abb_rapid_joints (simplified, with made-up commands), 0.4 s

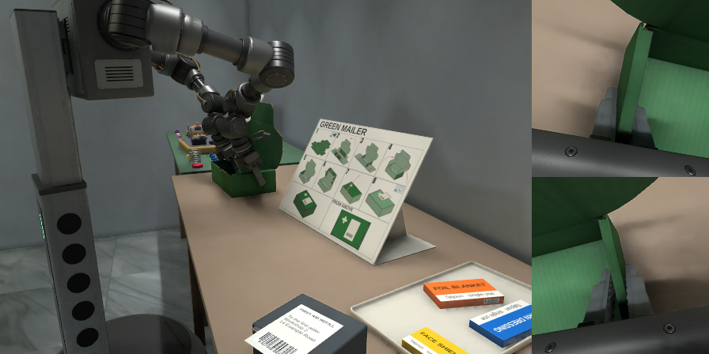R joints 76 15 -120 105 -67 -46 14, 476 -159 826, 41 -9 -91, -23 -97 0, 14. L joints 75 10 -120 91 -46 -37 -26, 521 75 803, 39 -8 -92, -20 -98 0, 9. Torso joints 827. Base. Camera -248 -1273 1200, 54 80 -26, 83 -56 -2
T_ROB_R: MoveAbsJ [75.6,15.4,-119.9,105.0,-66.6,-45.8,14.1], v10, fine, tool0;
T_ROB_R: g_MoveTo 13.5;
T_ROB_L: MoveAbsJ [74.8,10.3,-120.5,90.9,-46.4,-36.7,-26.3], v10, fine, tool0;
T_ROB_L: g_MoveTo 9.5;
Set_torso [827.1];
Set_base [0.0,0.0,0.0];

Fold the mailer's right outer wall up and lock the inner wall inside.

T_ROB_R: MoveAbsJ [75.4,15.5,-120.0,104.6,-66.4,-45.8,13.8], v10, fine, tool0;
T_ROB_R: g_MoveTo 9.5;
T_ROB_L: MoveAbsJ [74.0,10.7,-121.6,91.1,-43.5,-38.8,-28.4], v20, fine, tool0;
T_ROB_L: g_MoveTo 9.2;
